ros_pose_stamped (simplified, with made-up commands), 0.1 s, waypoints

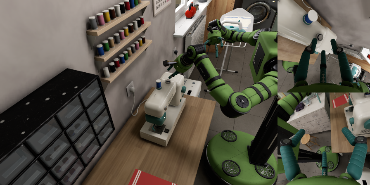R 354 -62 374, -6 91 -41, 99 11 10, 102. L 571 190 359, 52 -35 -78, 65 -43 63, 44. Camera 427 1023 913, 31 -71 -63, -94 -32 -11
right_pose: {position: {x: 0.3536, y: -0.0622, z: 0.3744}, orientation: {x: -0.537, y: -0.645, z: -0.393, w: 0.375}}
right_gripper: {position: 0.1019}
left_pose: {position: {x: 0.5709, y: 0.1905, z: 0.3592}, orientation: {x: 0.832, y: 0.445, z: 0.154, w: 0.294}}
left_gripper: {position: 0.0441}

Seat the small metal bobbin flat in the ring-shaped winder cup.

right_pose: {position: {x: 0.3532, y: -0.0618, z: 0.3748}, orientation: {x: -0.538, y: -0.645, z: -0.393, w: 0.375}}
right_gripper: {position: 0.1020}
left_pose: {position: {x: 0.5439, y: 0.2082, z: 0.3758}, orientation: {x: 0.821, y: 0.439, z: 0.170, w: 0.323}}
